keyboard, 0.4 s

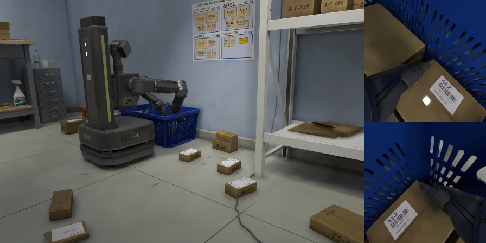R -44 538 2257, -33 64 70, 72 64 -25, 24, tips 58 74 73, 27 106 94, 5 115 98, -17 108 94, -38 90 82. L -111 540 2322, 69 66 -28, 30 -62 -73, 24, tips 58 -74 73, 26 -107 93, 5 -115 98, -17 -108 94, -38 -91 82. Base. Camera 673, -1 22 97, 100 3 0

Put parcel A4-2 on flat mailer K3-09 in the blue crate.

R> d4 s3 z3 index 1 10 -6 middle 0 6 -5 ring 0 6 -5 little -3 8 -6 L> a4 w4 z2 index 2 -9 -5 middle 0 -6 -4 ring -1 -5 -4 little -2 -7 -4
